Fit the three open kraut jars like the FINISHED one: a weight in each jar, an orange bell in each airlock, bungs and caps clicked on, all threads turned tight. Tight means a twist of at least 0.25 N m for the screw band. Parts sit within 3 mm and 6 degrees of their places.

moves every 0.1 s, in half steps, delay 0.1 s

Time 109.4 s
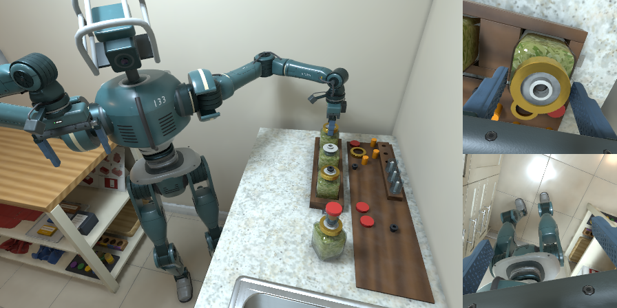C538 R397594380501600500404500471110e323554390 L581662483498600500529501596069e522603527

hold
hold
L500500500502476499500
L500500500502448499500
L500500500500424500500e502500499
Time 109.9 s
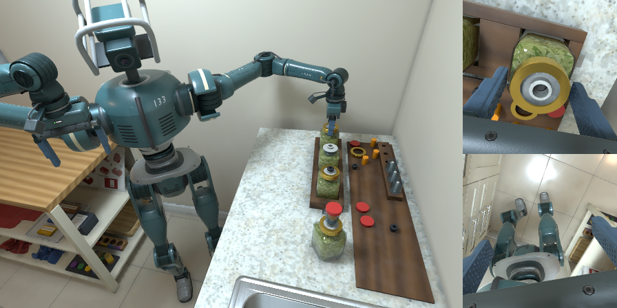C538 R397594380501600500404500471110e323554390 L581662484497600500528501596069e522603527

L500500500498406501500
L500500500500398500500e500502500
L500500500500396500500
L500500500500398500500e500500500
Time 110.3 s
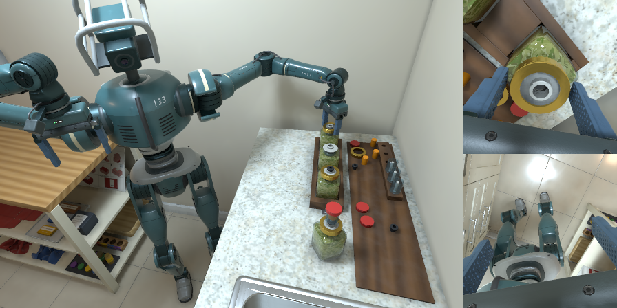C538 R397594380501600500404500471110e323555390 L581662484498600500469499595069e522602527

L500500500500396500500
Re499500498 L500500500500396500500e498502501
L500500500500396500500
L500500500500396500500e500500500
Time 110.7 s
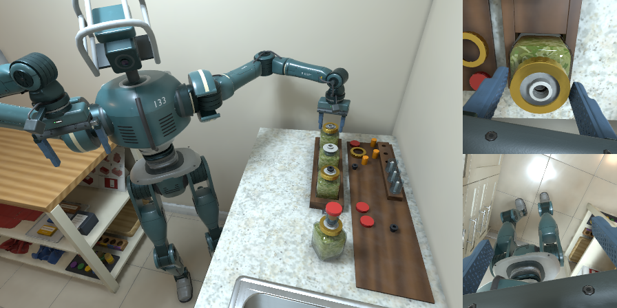C538 R397594380501600499404500471110e323555390 L581662484498600500408498538069e522602527

L500500500500398500500
L500500500500398500500e500500500
L500500500502396499500
L500500500502396499500e500500500
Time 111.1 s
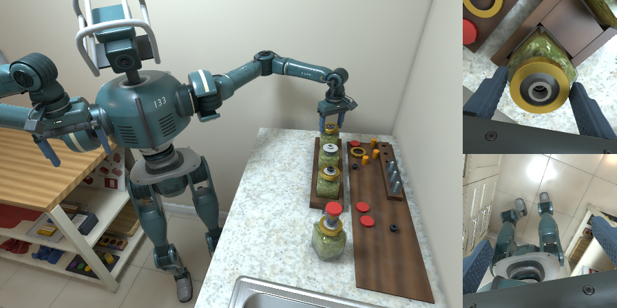C538 R397594380501600500404500471110e323555390 L581662483498600500407498464069e522602527

L500500500500396500500
L500500500500396500500e500500500
L500500500500396500500
L500500500500398500500e500498500
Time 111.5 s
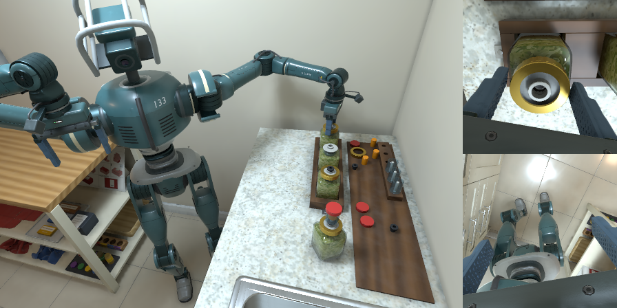C538 R397594380501600500404500471110e323555390 L581662484498600501450500413069e522601527

L500500500500398500500
L500500500500396500500e502500499
L500500500500396500500
L500500500502396499500e500500500
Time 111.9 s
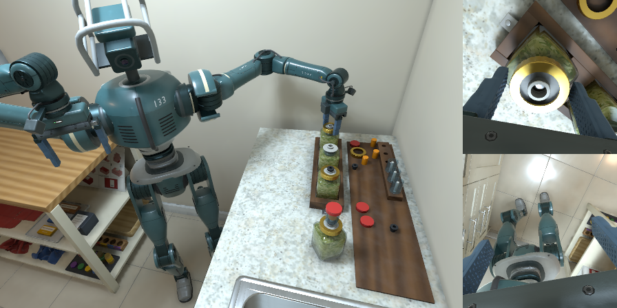C538 R397594380501600500404500471110e323555390 L581662484498600501533502406069e522601527

L500500500502400499500
L500500500500416500500
L500500500500436500500e500500500
L500500500500464500500
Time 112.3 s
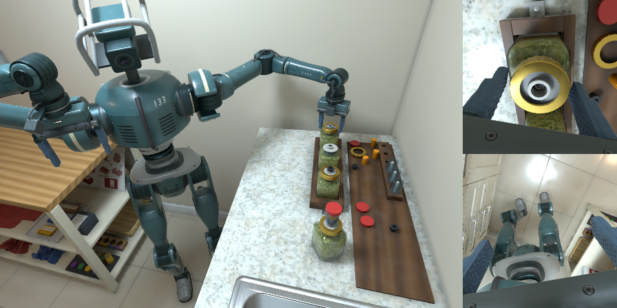C538 R397594380501600500404500471110e323555390 L581662484498600501587503450069e522600527

hold
hold
L500500500500502500479
hold
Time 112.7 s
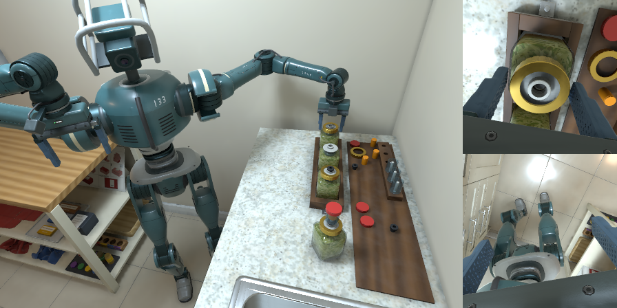C538 R397594380501600500404500471110e323555390 L581662484498600501594503465069e522600527

hold
hold
hold
hold
L500500500500524500500
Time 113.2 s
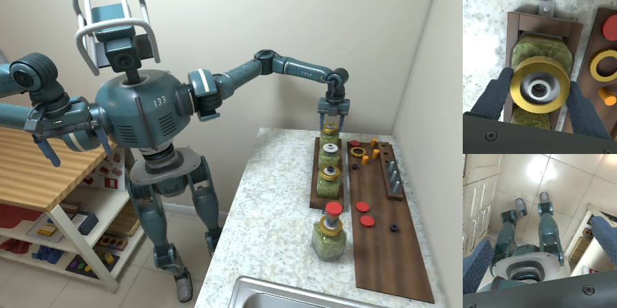C538 R397594380501600500404500471110e323555390 L581662484498600501593503464058e522600527

L500500500500554500500
L500500500500580500500e500502500
L500500500500594500500
L500500500500602500500e500510503
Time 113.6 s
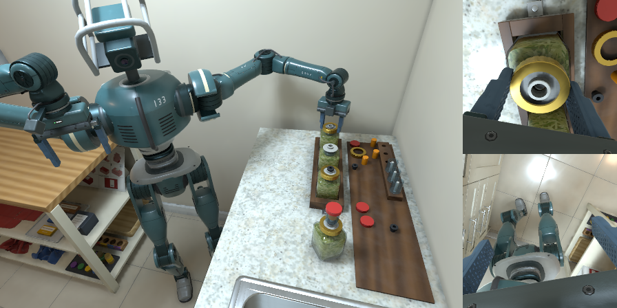C538 R397594380501600500404500471110e323555390 L581662484498600501575502434058e522600527

L500500500500604500500
L500500500500604500500
L500500500500604500500e498506501
L500500500500604500500
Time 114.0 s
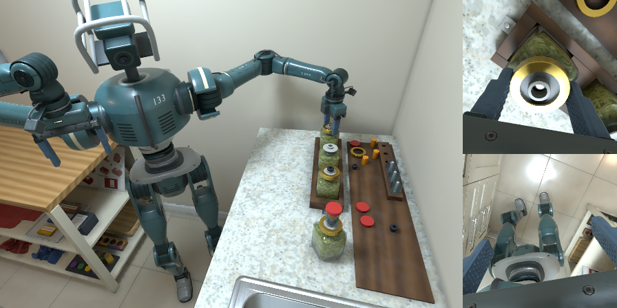C538 R397594380500600499404500471110e323554389 L581662484498600501509501400058e522601527

L500500500500604500500
L500500500500604500500e502500499
L500500500500604500500
L500500500500604500500e502504499
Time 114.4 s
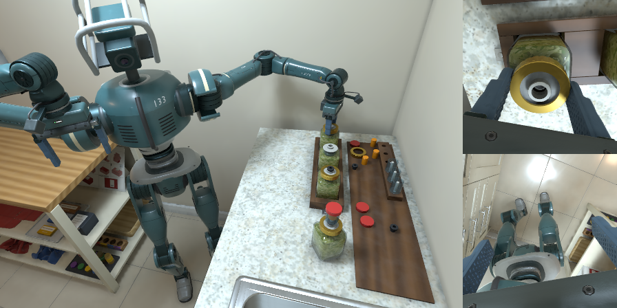C538 R397594380501600500404500471110e323555390 L581662484499600501438500422058e521601527

L499500498500604500500
L499500498500604500500e503504498
L499500498501604502500
L500500500500604500500e502504499
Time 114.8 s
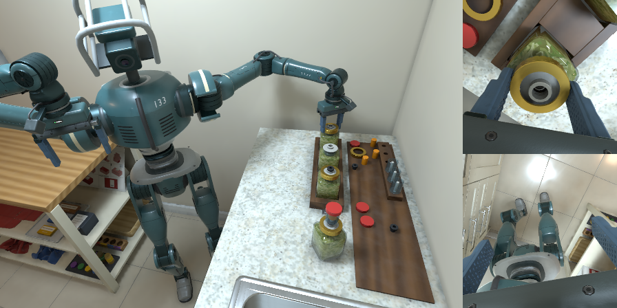C538 R397594381501600500404500471110e323555390 L581662484499600500401499487058e521602527

L500500500500604500500
Re499500498 L500500500500604500500e500506500
L499500498500604500500
L499500498500604500500
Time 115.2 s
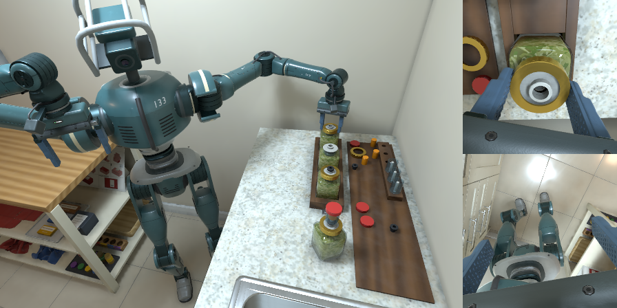C538 R397594380501600500404500471110e323555390 L581662484498600500420499560058e521603527

L499500498500602500500e503502498
L498500501500590500500
L498500501500574500500
L498500501500554500500e501506502
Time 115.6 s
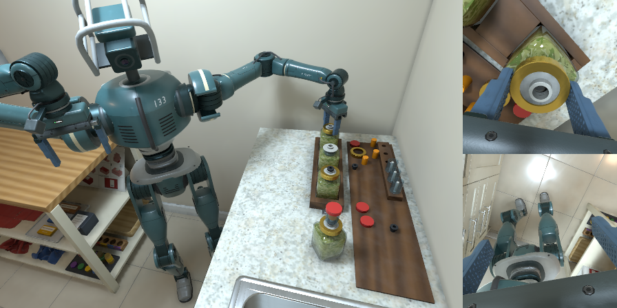C538 R397594380501600499404500471110e323555390 L581662484498600500480500598058e522603527

L500500500500538500500
L500500500500524500500
hold
hold
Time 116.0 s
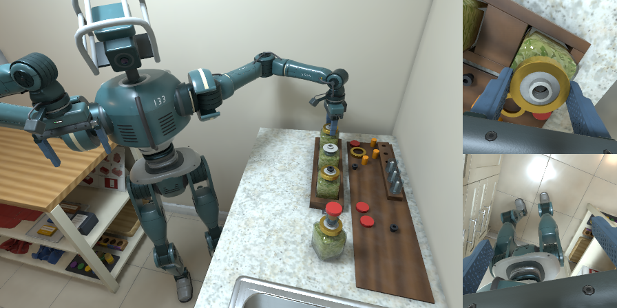C538 R397594380501600499404500471110e323554389 L581662484498600500505500600059e522603527

L500500500500506500510
hold
hold
hold
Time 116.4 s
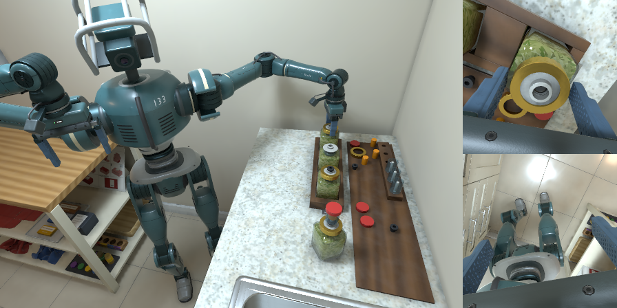C538 R397594380501600500404500471110e323554389 L581662484498600500508500600069e522603527

hold
hold
L500474500
L502450499500496500503
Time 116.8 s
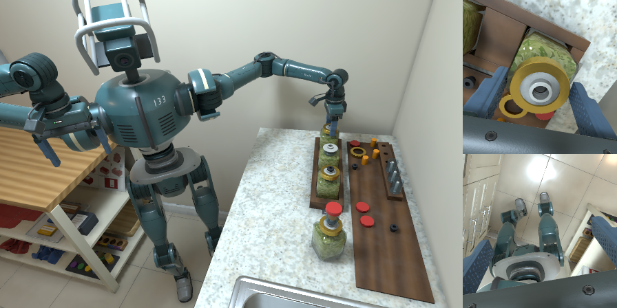C538 R397594380501600500404500471110e323554389 L581662484498600500509500600069e522603527

L508450497500478500500
L518464495500456500500
L528482491500430500500e521500478
L535494488500410500500e523506474
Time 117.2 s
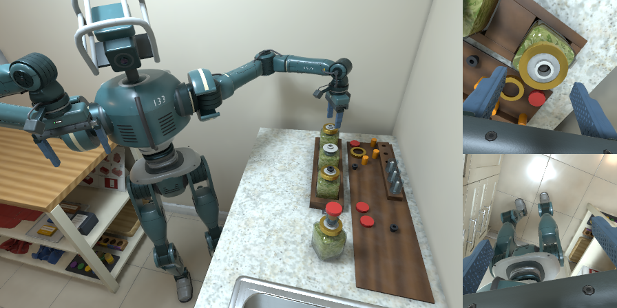C538 R396594380501600499404500471110e323554389 L583653483498600500493500600072e523601526

L540496487500400500500e525504470
L540496487500398500500e526500467
L540498487500398500500
L540498487500398500500
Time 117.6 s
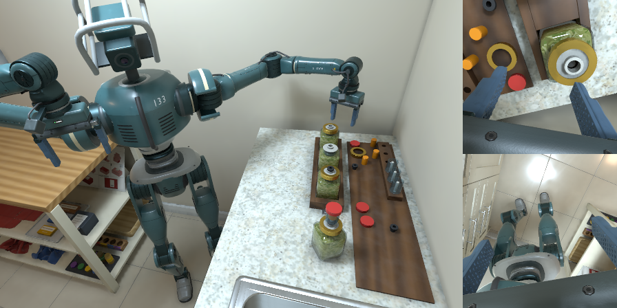C538 R397594380501600499404500471110e323554389 L591652480498600500430499571072e528602519

L540498487500398500500
L540500487502400499500
L540506487502400499500e523508460
L540516487500400500500
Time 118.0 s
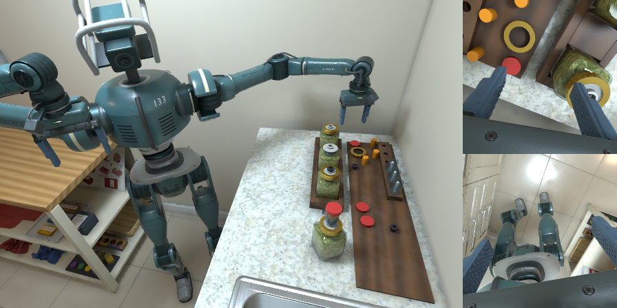C538 R397594380501600499404500471110e323555390 L601652477498600500400498495072e534601511

L537534486499404498500
L534552489502412499500
L526574492502432499500
L518588495500454500500
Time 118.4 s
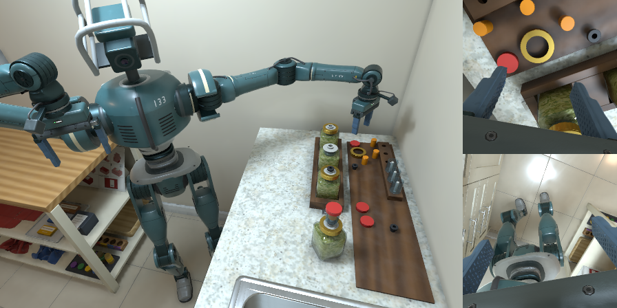C538 R397594380501600499404500471110e323555390 L608660474498600500426499433072e539603502

L509578499499476498500
L503556500
L501530502
L500510500500500500500
